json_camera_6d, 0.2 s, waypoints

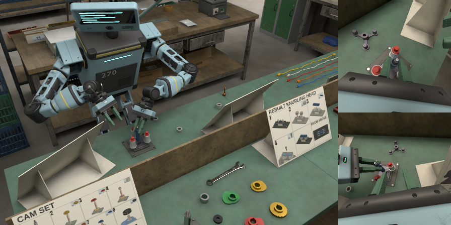R -266 44 1523, 57 82 9, -59 48 -65, 42. L -164 93 1580, -34 94 -4, -88 -30 38, 20. Base. Camera 1130, 0 -80 -60
{"right": {"position": [-0.266, 0.044, 1.523], "rotation": [0.575, -0.313, -0.756, -0.590, 0.481, -0.648], "gripper": 0.042}, "left": {"position": [-0.164, 0.093, 1.580], "rotation": [-0.344, -0.167, -0.924, -0.876, -0.295, 0.380], "gripper": 0.020}, "base": [0.000, 0.000, 0.000]}

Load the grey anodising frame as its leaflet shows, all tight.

{"right": {"position": [-0.266, 0.043, 1.523], "rotation": [0.574, -0.313, -0.756, -0.590, 0.482, -0.648], "gripper": 0.042}, "left": {"position": [-0.164, 0.103, 1.587], "rotation": [-0.344, -0.167, -0.924, -0.876, -0.296, 0.380], "gripper": 0.000}, "base": [0.000, 0.000, 0.000]}
